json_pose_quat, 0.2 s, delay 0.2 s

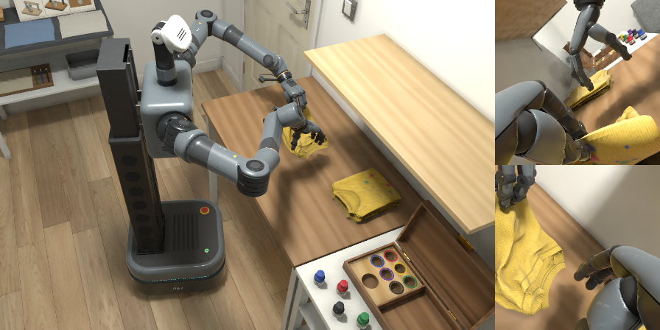R 552 -51 116, -1 0 -100, 90 43 -1, 86, tips 17 -5 123, 28 98 125, 6 98 125, -17 98 121. L 553 142 112, 20 -38 -90, -42 80 -43, 0, tips 16 -39 125, 24 -54 126, 6 -54 126, -13 -48 121. Base. Camera 165 -1277 1300, 9 68 -72, 99 -10 3
{"right": {"position": [0.552, -0.051, 0.116], "rotation": [0.003, -0.533, -0.846, 0.005], "gripper": 0.086, "thumb": [0.017, -0.005, 0.123], "index": [0.028, 0.098, 0.125], "middle": [0.006, 0.098, 0.125], "ring": [-0.017, 0.098, 0.121]}, "left": {"position": [0.553, 0.142, 0.112], "rotation": [0.053, -0.235, 0.946, -0.215], "gripper": 0.000, "thumb": [0.016, -0.039, 0.125], "index": [0.024, -0.054, 0.126], "middle": [0.006, -0.054, 0.126], "ring": [-0.013, -0.048, 0.121]}, "base": [0.000, 0.000, 0.000]}

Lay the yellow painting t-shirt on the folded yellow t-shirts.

{"left": {"position": [0.552, 0.140, 0.133], "rotation": [0.049, -0.237, 0.949, -0.204], "thumb": [0.023, -0.083, 0.101], "index": [0.022, -0.028, 0.113], "middle": [0.006, -0.038, 0.118], "ring": [-0.012, -0.048, 0.121]}}
